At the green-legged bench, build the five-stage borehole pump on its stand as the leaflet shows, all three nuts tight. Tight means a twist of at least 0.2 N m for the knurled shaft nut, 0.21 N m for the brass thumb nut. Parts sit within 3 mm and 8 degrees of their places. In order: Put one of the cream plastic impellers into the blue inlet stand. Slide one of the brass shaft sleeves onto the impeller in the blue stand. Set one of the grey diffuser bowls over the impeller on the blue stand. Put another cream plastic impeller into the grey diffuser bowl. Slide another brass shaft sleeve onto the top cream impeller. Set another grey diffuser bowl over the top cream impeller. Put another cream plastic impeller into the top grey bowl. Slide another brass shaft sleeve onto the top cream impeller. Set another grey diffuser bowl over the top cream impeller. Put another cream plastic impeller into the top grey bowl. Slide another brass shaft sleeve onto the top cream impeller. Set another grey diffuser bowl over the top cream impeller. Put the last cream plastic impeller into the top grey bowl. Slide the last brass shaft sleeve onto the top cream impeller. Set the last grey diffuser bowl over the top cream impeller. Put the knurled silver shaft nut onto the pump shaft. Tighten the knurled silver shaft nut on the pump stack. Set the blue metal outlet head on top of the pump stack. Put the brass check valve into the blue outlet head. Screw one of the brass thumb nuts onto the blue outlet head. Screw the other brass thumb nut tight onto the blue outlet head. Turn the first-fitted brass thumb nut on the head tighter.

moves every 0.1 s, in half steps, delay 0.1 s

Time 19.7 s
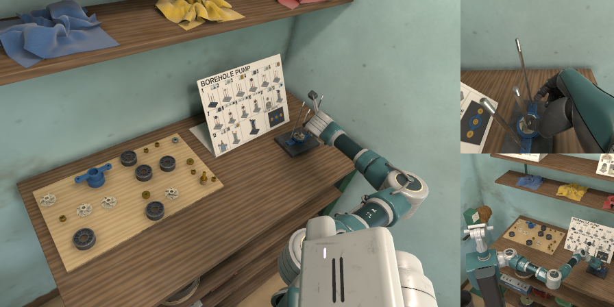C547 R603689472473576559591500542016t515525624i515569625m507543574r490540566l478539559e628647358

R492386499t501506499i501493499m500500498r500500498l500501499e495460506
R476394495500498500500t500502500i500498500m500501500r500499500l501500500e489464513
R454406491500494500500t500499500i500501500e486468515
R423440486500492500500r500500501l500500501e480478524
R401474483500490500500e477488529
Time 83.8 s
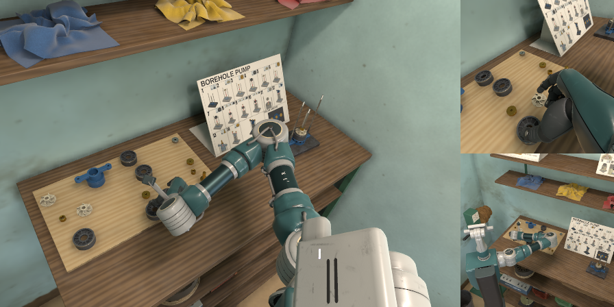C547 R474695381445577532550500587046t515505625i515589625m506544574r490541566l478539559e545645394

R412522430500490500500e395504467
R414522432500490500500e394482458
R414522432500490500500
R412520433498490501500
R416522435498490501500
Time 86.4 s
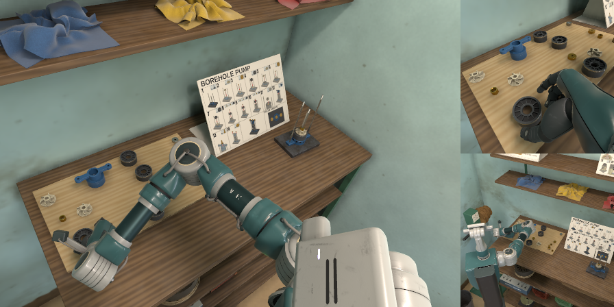C547 R427711351440577523535500594046t515505625i515589625m506544574r490541566l478539559e498645370

R494522499
R500512500
hold
hold
Rt500501500i500496501
Rt500504500i500494501
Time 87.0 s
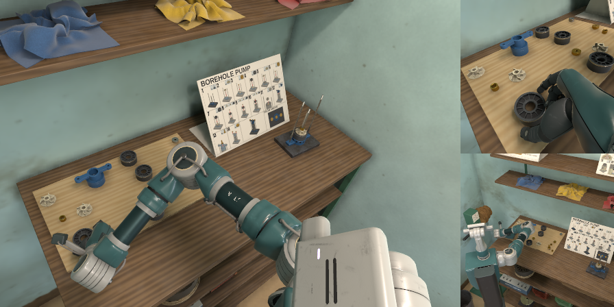C547 R425715351440576523535500594046t515505625i515589625m506544574r490541566l478539559e496647369

Ri500494500
hold
Rt500503500i500497500
Ri500495500
R502498496t500503500
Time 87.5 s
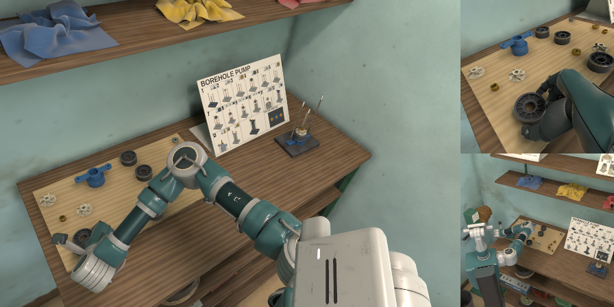C547 R425715351440577523535500594039t515509625i515582625m506544574r490541566l478539559e496647369

Rt500503500i500495500
Rt500501500i500498500
Rt500505499i500494499m500500499r500500499
Rt501509499i501490499m500500497r500500497l501501498
Rt501511499i501489498
Rt500513499i501488498m500500497r500500497l501501497
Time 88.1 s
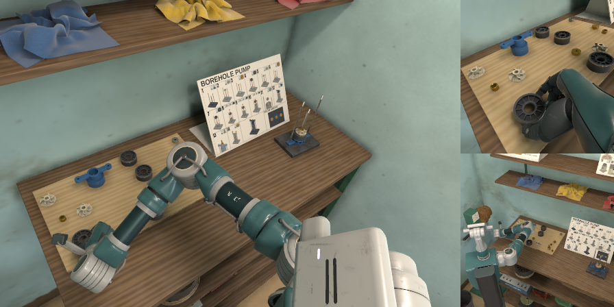C547 R425715351440576523535500594035t515511624i515578625m506544573r490541565l479539559e496647369

Rm500500497r500500497
Rt500513499m500500497l500500498
Rm500500497r500500497l500500498
hold
R502496499t501513499m500500497r500501497l500501498
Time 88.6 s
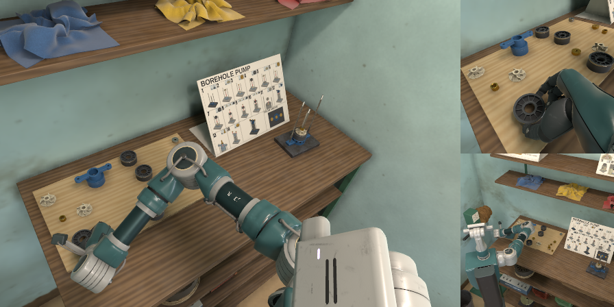C547 R425715351440576523535500594034t515511624i515577625m506544568r490541560l479540555e496647369

R506478501
R512460506m500500497r500501498l500501498
R538454525500504500500
R565460542500506500500m500501498r500501498l500501498
R583464556500508500500
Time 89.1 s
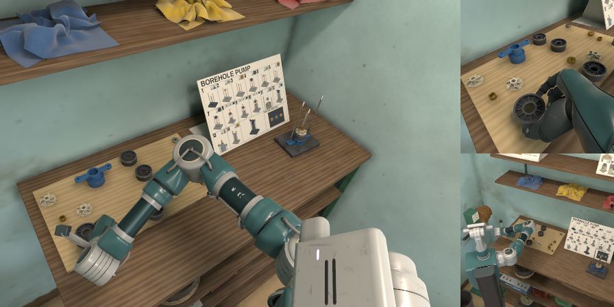C547 R430708354440577523537500593034t515511624i515577625m506544564r490542557l478541552e500644372

R588466560500510500500
R589468562500510500500
R588468560500510500500
R589468562502510499500
R589468562502510499500
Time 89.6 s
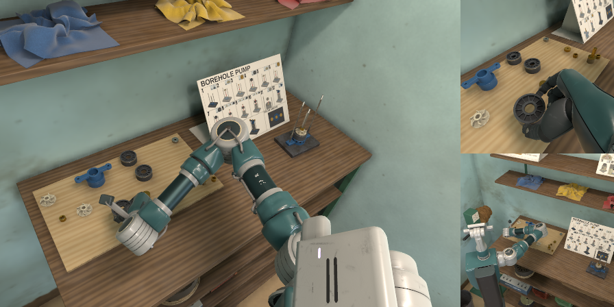C547 R452700370442577528544501590035t515511624i515577625m506545563r490542556l478542551e521640386

R589468562501510502500
R589468562501510502500
R589468562502510499500
R589466562502510499500
R589466562500510500500
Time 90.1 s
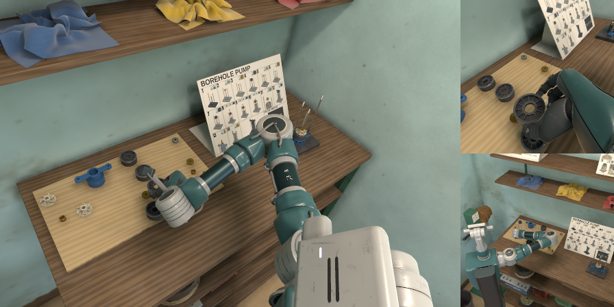C547 R475692387445577533551500586035t515511624i515577625m506545563r490542556l478542551e550641394

R591468560500510500500e635534489
R591468560500510500500e632544478
R589468559502510499500
R588468560502510499500
R588468560503508500500
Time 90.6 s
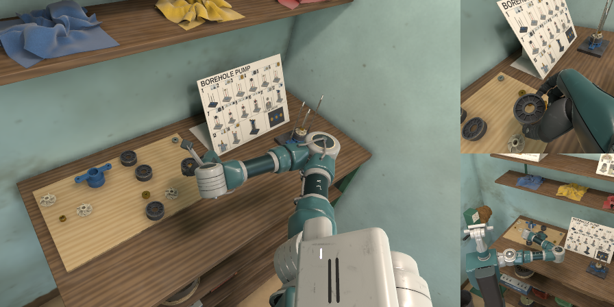C547 R498684403448577537558501581035t515511624i515577625m506545563r490542556l478542551e583649391

R591468560501508502500e602522446
R591466560500510500500
R591466560500510500500
R588468560502510499500e572522446
R588468560502510499500e561520448
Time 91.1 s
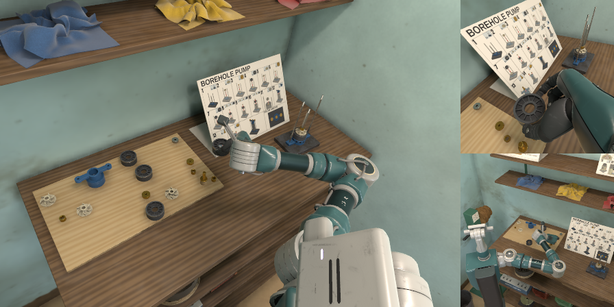C547 R521676419450577540564501577035t515511624i515577625m506545563r490542556l478542551e607655378

R586468561501510502500e549516452
R588468560501510502500e540512456
R588468560500510500500e535510463
R588466560502510499500e525508470
R586466561502510499500
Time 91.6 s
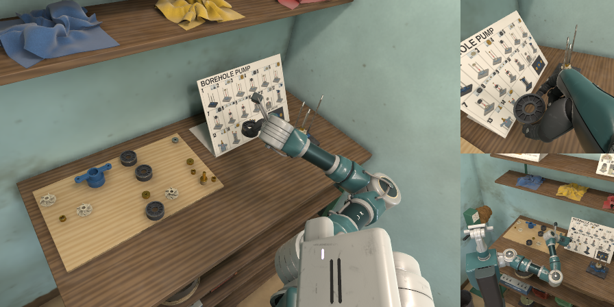C547 R544668435454577544570501571035t515511624i515577625m506545563r490542556l478542551e620659366

R585468560501510502500
R585468560500510500500e514498485
R585468560500510500500e509498491
R585468560502510499500e505494496
R585468560502510499500e501490502
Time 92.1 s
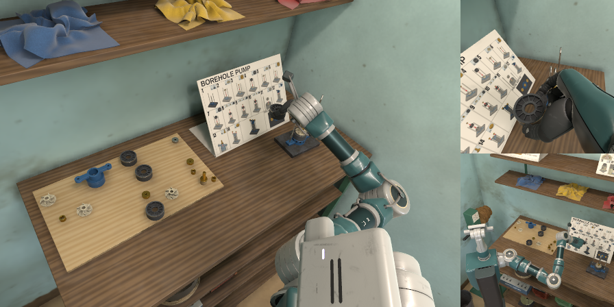C547 R567660451458577548576501565035t515511624i515577625m506545563r490542556l478542551e624659361

R585470560502508499500e500492503
R585478560503508500500e496488508
R585488560503510500500e494492509
R581496557500510500500e491490514
R576504554500508500500e491490514
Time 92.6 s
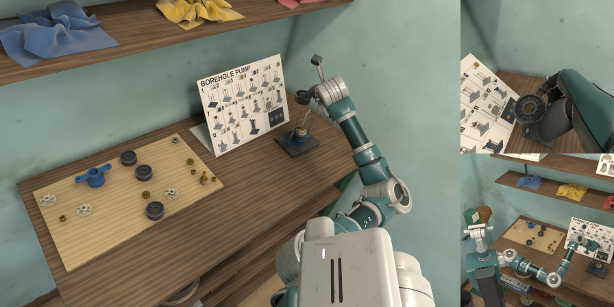C547 R590655467461577551580501559035t515511624i515577625m506545563r490542556l478542551e624657361

R558508542e491496511
R540508528502504499500
R518504514
hold
R496500498
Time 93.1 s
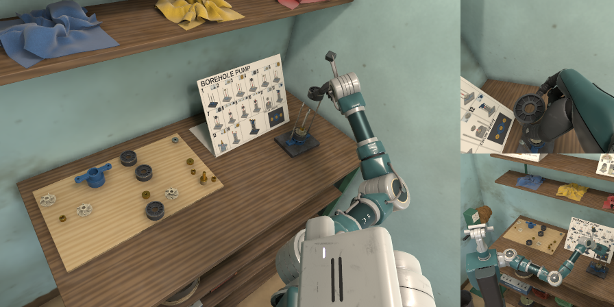C547 R602656476463577552582501557035t515511624i515577625m506545563r490542556l478542551e623655363

hold
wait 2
R495498496
R493498497
R493498497
hold
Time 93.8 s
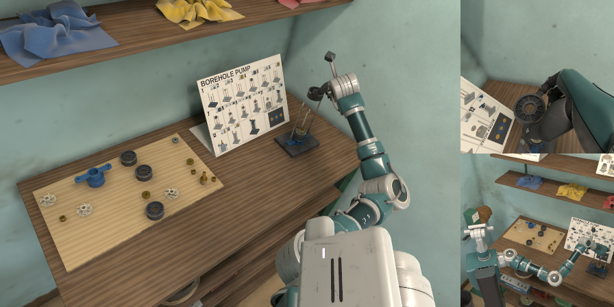C547 R602657476463577553583501556035t515511624i515577625m506545563r490542556l478542551e623655363

hold
R498518501503500500500
R500540503
R501560502e500530493
R500564500e499534491
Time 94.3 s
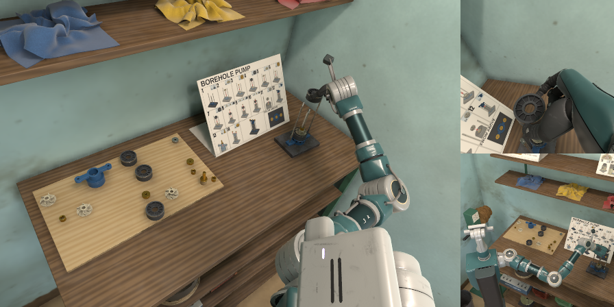C547 R601661476463576553583500556035t515511624i515577625m506545563r490542556l478542551e623657362

R496558498e499532491
R496544498
R498536497
R498536497
R498546497
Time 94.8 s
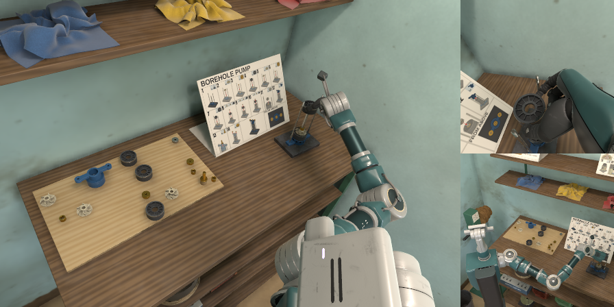C547 R601673476463576554582500557035t515511624i515577625m506545563r490542556l478542551e624663360

R498558497e495526494
R499576498e493536493
R497586500e491540491
R498582497e491534494
R498564497e492524496
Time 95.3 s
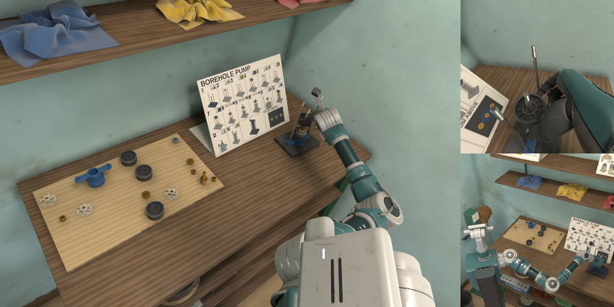C547 R601691476463576553582500557035t515511624i515577625m506545563r490542556l478542551e623670357

R498540497e492518499
R498524497t502510499i501491499m500500499
R498510497t500503500i500497500m500500499
Rt500499500i500501500m500500501
Rt499499500i500501500m500500501
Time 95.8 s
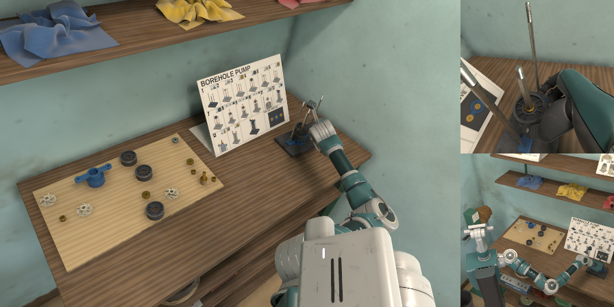C547 R601702476463576554582500557035t515511624i515577625m506545563r490542556l478542551e622675356

Rt499498500i500502500
Rt499498500i500502500
Rt500497500i500503500
Rt500498500i500504500m500499502r500499502l500499501
Rt500501500m500499505r500499504l500498504
Rm500500506l501497504
Ri500501500m500500506r500499506l501499505
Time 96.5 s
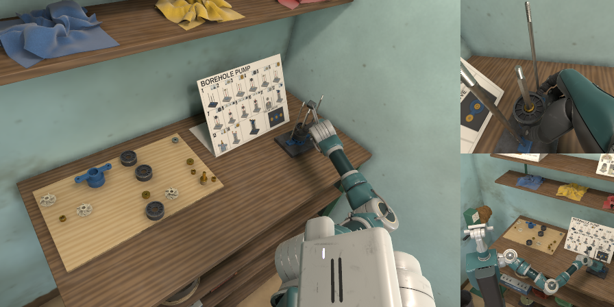C547 R601702476463576553582501557041t515507624i515583625m506544567r490541559l478540553e622675356

Rm500500505
Rm500499504r500499504l500500503
R498496497
R503482490r500500502l500500502
R509462481t500503500i500497500
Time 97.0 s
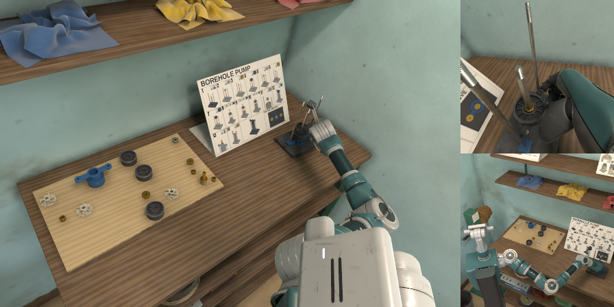C547 R601701476463576553582501557040t515509624i515584625m506543574r490540564l478539558e622675356

R514434475t500508500i500495500e517476490
R513410473502498499500t500510500i500495500e518468494
R510394476t500504500i500495500e516462498
R508390477t500503500i500495500e512458503
R502390476t500498500i500499500e509456506
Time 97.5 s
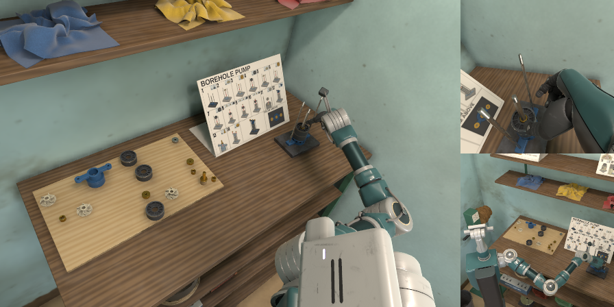C547 R605681470463576554582500557029t515517624i515578625m506543574r490540566l478539559e627668353

R492398471500498500500t501504500i501495500e507458507
R459432460500494500500t500501500i500498500e506476501
R426472452500490500500t500503500i500497500e503494498
R405504450500488500500t500507499i500493499m500500498r500500499l501500499e501510494
R400520451500486500500t500501500i500501500m500500501r500500501l500500501e496514501
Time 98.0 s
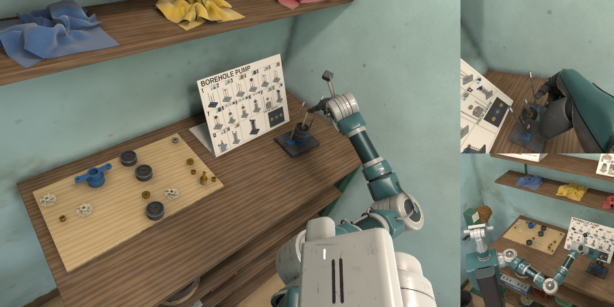C547 R596664461461576552579500561024t515519624i515574625m506543574r490540566l478539559e630660352

R400524451500486500500i500502500e494516502
R400526451499486498500e494516505
R400526451499486498500e489510513
R399526452500486500500e487508517
R400526451498486501500e484510519
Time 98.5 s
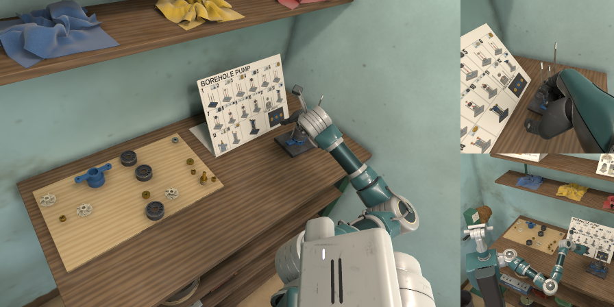C547 R571671449456576547572499570024t515520624i515574625m506543575r490540566l478539560e629664352

R400526451498486501500e482508523
R400524451500486500500e478504528
R400526451500488500500e477498534
R399526449499488498500e472498540
R399526449499486498500e467494543
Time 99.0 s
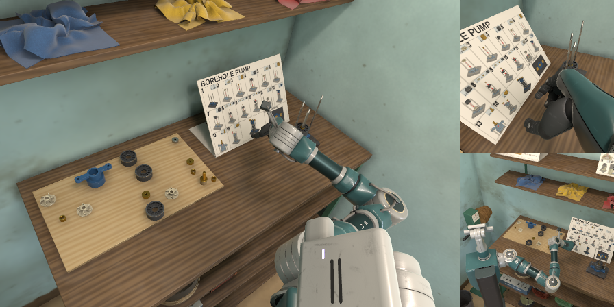C547 R546678437450576542564500577024t515520624i515574625m506543575r490540566l478539560e624665358

R399524452500486500500e464492546
R400526451500486500500e456492549
R400524451500488500500e450490554
R400524451500486500500e441484555
R400526451497486500500e437480556
